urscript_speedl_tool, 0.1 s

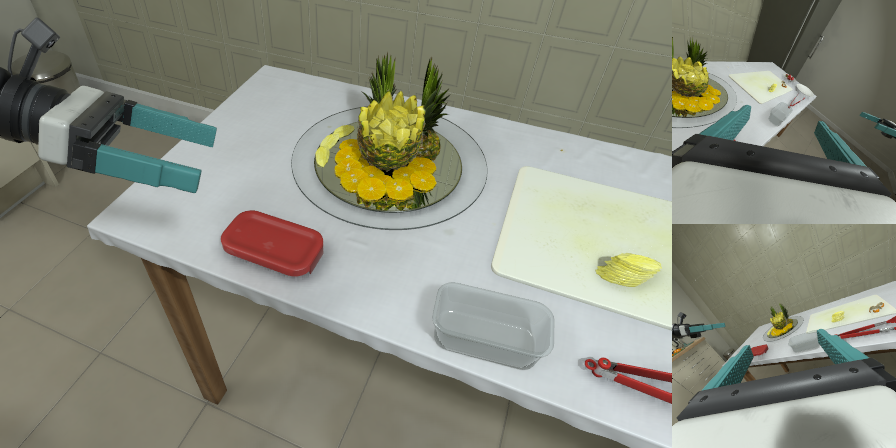R 170 381 20, 3 14 99, 97 21 -6, 110. L -158 345 443, 94 33 -1, 7 -25 -97, 110. Camera 649, -1 72 70, 100 1 0

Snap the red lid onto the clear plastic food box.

speedl(in_tool([0.000, 0.000, 0.000, 0.00, 0.00, 0.00]), a=5) # right
rq_move(0) # right
speedl(in_tool([-0.128, -0.182, 0.080, -0.21, -0.42, 0.10]), a=5) # left
rq_move(0) # left
